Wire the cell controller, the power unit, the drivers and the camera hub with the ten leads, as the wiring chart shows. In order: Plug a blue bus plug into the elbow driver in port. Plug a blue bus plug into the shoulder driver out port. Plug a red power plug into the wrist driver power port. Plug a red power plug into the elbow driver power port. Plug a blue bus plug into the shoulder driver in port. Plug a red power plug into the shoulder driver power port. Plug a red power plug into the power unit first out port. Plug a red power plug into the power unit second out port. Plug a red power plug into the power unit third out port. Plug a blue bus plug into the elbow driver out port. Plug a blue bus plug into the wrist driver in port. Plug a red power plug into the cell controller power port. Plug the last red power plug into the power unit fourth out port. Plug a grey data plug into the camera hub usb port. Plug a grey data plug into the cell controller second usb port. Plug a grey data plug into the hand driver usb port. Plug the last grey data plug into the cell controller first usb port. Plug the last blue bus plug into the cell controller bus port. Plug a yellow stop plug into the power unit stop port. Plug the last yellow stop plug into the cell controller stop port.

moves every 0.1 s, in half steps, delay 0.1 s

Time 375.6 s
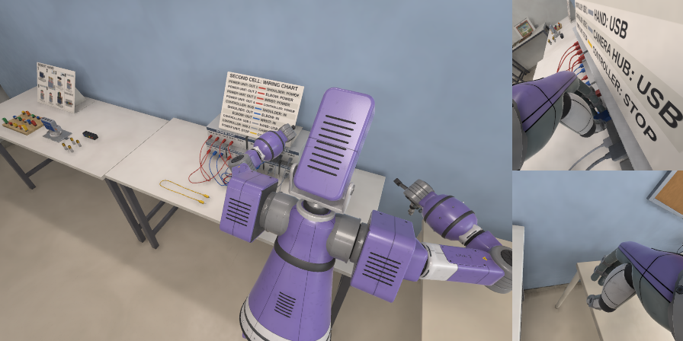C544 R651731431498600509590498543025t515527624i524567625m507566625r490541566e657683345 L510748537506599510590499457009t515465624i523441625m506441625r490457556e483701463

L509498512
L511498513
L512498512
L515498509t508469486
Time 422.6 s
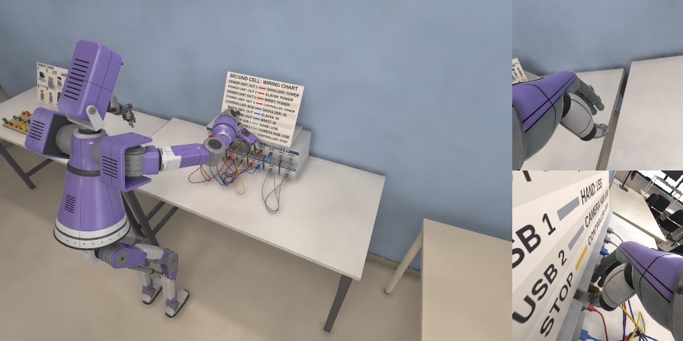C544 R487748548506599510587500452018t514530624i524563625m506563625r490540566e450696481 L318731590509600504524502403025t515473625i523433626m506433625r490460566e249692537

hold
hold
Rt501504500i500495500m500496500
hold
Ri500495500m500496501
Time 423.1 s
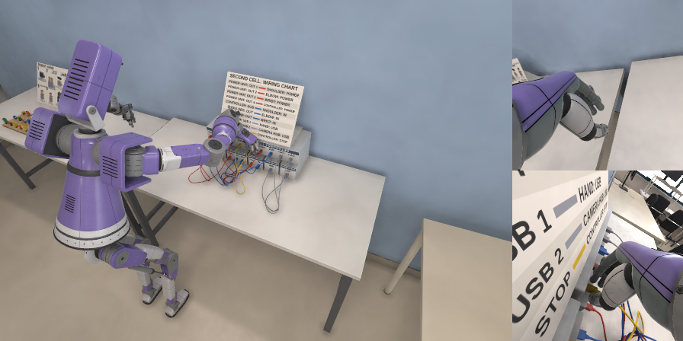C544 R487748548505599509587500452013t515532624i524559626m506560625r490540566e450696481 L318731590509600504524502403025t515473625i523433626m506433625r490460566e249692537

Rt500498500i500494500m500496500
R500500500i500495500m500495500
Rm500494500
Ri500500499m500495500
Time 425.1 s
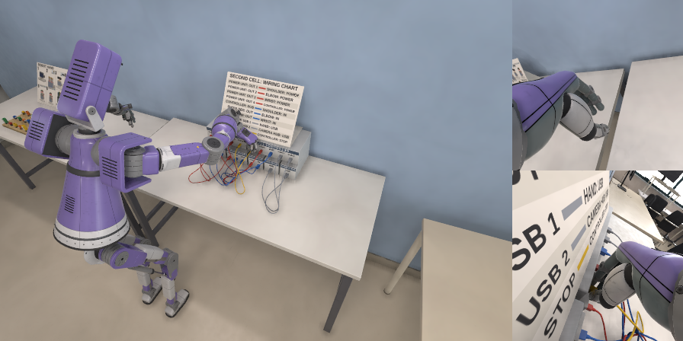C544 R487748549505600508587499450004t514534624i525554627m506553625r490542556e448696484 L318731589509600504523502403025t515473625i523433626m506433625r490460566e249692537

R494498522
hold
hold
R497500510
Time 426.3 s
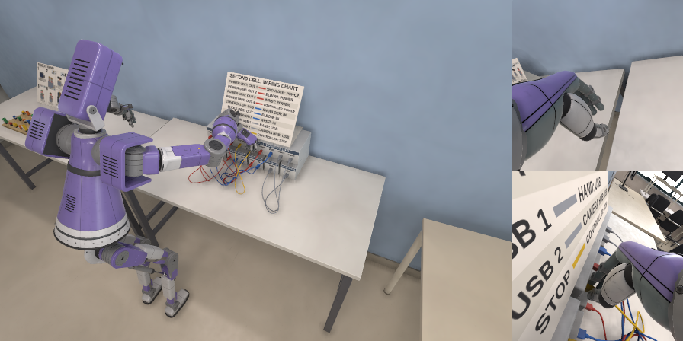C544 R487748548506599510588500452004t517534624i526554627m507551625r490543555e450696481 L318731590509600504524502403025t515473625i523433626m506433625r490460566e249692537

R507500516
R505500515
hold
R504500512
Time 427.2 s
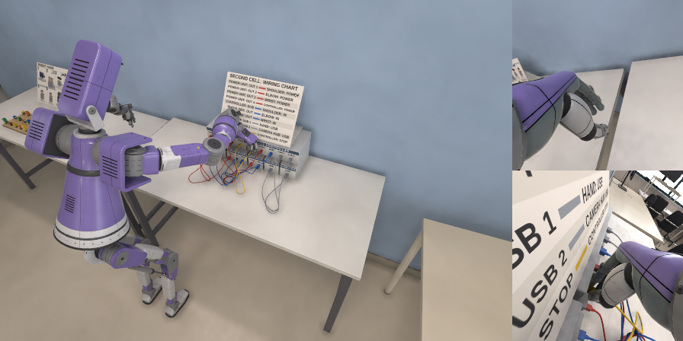C544 R487748548505600508587500451003t516533624i525553627m507551625r490543555e449696483 L318731590509600504524502403025t515473625i523433626m506433625r490460566e249692537

R500500500500500500500
hold
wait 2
Rt503535485i493479491
Rt502531487i494482492m498487492r500500501
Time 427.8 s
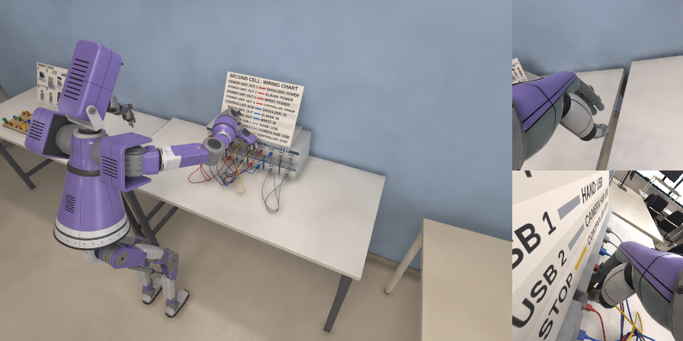C544 R487748548505600507587500451004t516533624i525553627m507551625r490543555e449696483 L318731590509600504524502403025t515473625i523433626m506433625r490460566e249692537

Rt501515495i498495497m499499497r500499505
Rt499499499i498510499m500513500r500497507
Rt499494500i498514500m501517502r500499506
Rt499492500i499514499m501517502r500499506
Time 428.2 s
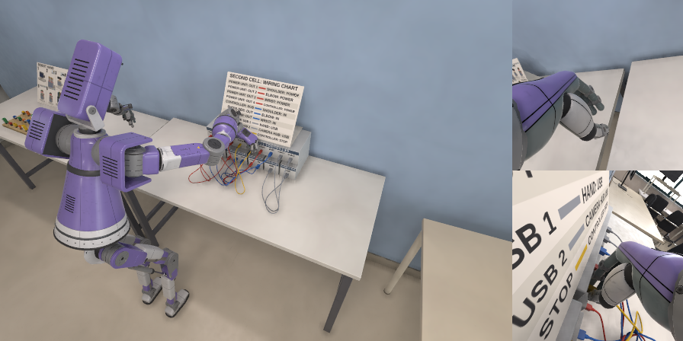C544 R487748548505600507587500451013t515532624i524560626m506560624r490541562e449696483 L318731590509600504524502403025t515473625i523433626m506433625r490460566e249692537

Ri499509499m500508501
Rt500498500i499503499m500502500r500499503
Ri500499500
R497490498503496499500t500501500
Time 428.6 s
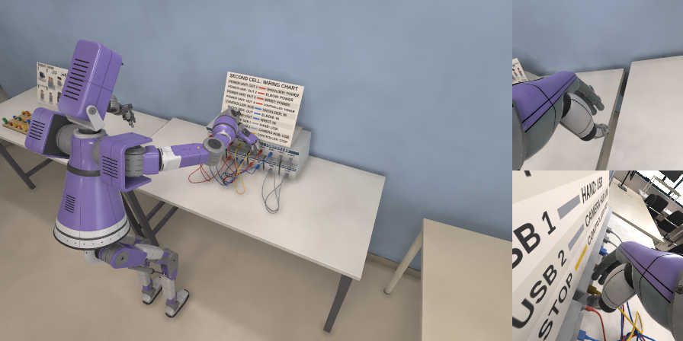C544 R487748548505600508587500451027t515526624i523568625m506568625r490540566e449696482 L318731590509600504524502403025t515473625i523433626m506433625r490460566e249692537

R493476491503494499500m500499500
R484462476503486499500
R471452459500476500500
R462452447500468500500
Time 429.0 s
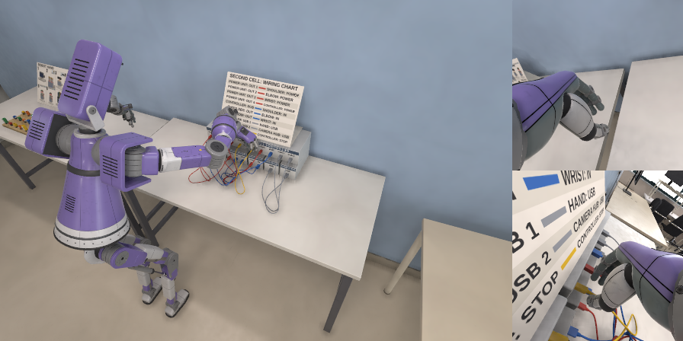C544 R484741543505599510592499460025t515527624i524567625m506567625r490540566e455695473 L318731590509600504524502403025t515473625i523433626m506433625r490460566e249692537

R455456443500466500500
R452466444500466500500
R450474447499466502500e524480428
R448480450499466502500e519478432
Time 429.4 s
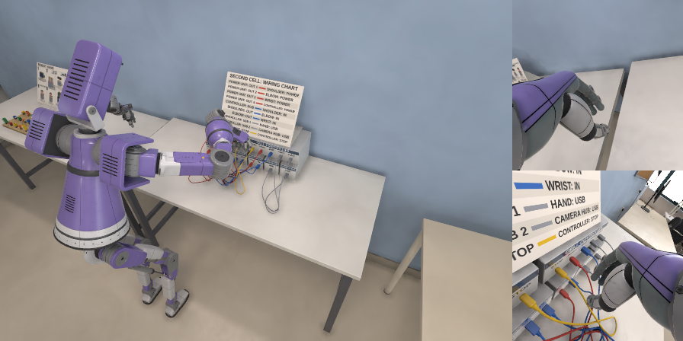C544 R474733532503599511599499485025t515527624i524567625m506567625r490540566e461692456 L318731590509600504524502403025t515473625i523433626m506433625r490460566e249692537

R449486453499466502500e514480438
R448492455497466501500
R451496457497466501500
R457498463499466502500
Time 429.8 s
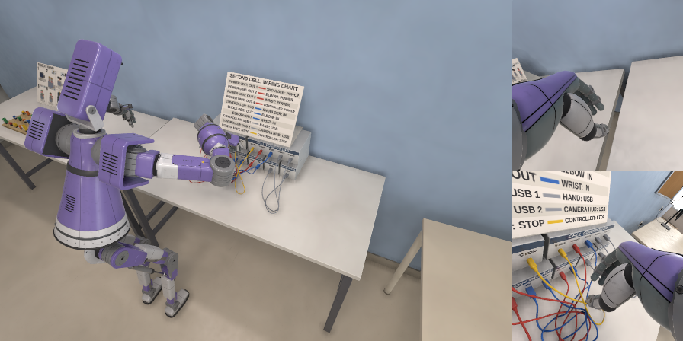C544 R463731522501599511600498510025t515527624i524567625m506567625r490540566e464689444 L318731590509600504524502403025t515473625i523433626m506433625r490460566e249692537

R461500468499466502500
R465502472500466500500
R471502478500466500500
R479502485500470500500
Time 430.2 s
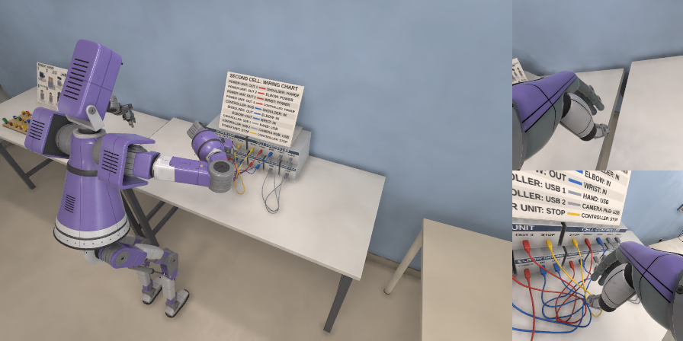C544 R455731516498599511594498534025t515527624i524567625m506567625r490540566e464685433 L318731590509600504524502403025t515473625i523433626m506433625r490460566e249692537

R486502492501476503500
R493502496501486503500
hold
hold
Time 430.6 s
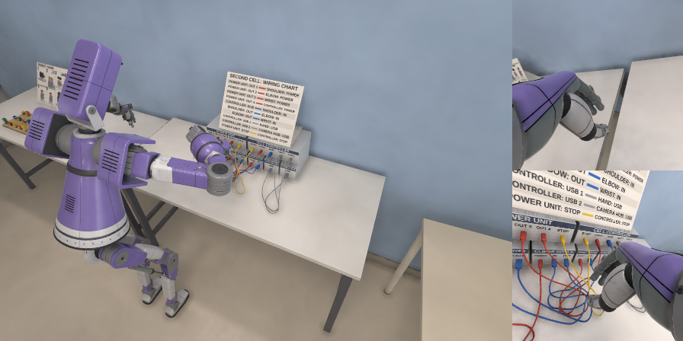C544 R453731515496599511589499545025t515527624i524567625m506567625r490540566e464682429 L318731590509600504524502403025t515473625i523433626m506433625r490460566e249692537

R500500500500500500500
hold
hold
hold
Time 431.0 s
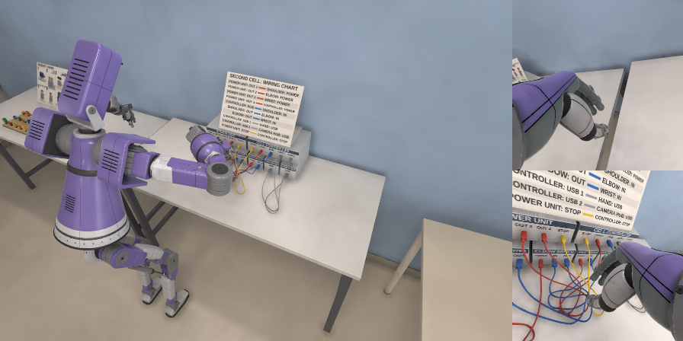C544 R453731515496599511589499545025t515527624i524567625m506567625r490540566e464682429 L318731590509600504524502403025t515473625i523433626m506433625r490460566e249692537

hold
hold
hold
hold
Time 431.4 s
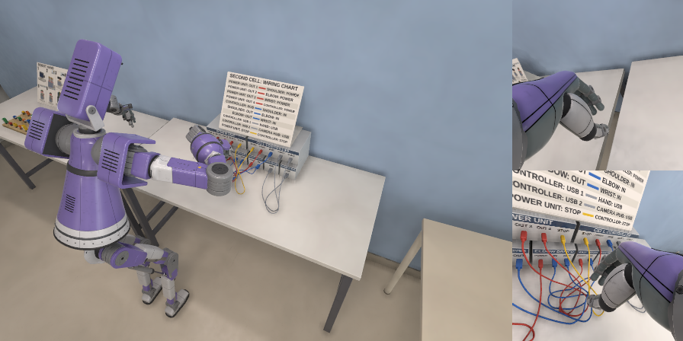C544 R453731515496599511589499545025t515527624i524567625m506567625r490540566e464682429 L318731590509600504524502403025t515473625i523433626m506433625r490460566e249692537

done
